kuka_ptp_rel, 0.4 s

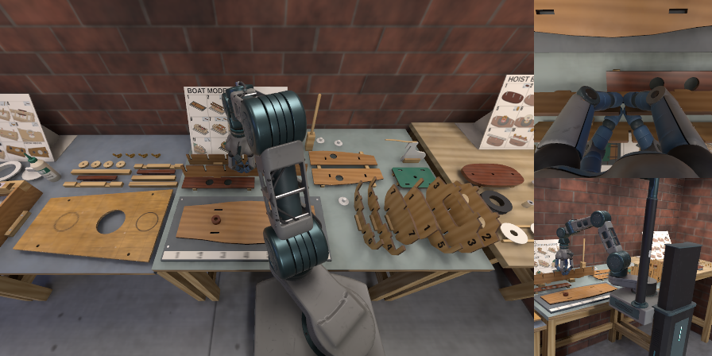R joints -39 17 24 96 -2 63 -22, 549 251 59, -7 -1 -100, 71 70 -5, 8, tips 0 -13 156, 14 0 156, 0 14 157, -14 0 156. Torso joints 580. Base. Head 0 52. Camera 16 163 665, 62 0 -78, 0 -100 0

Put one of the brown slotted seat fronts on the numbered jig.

PTP_REL {A1 -5.00, A2 6.51, A3 -11.20, A4 14.99, A5 -3.63, A6 0.95, A7 1.48}
GRIP(0.0)
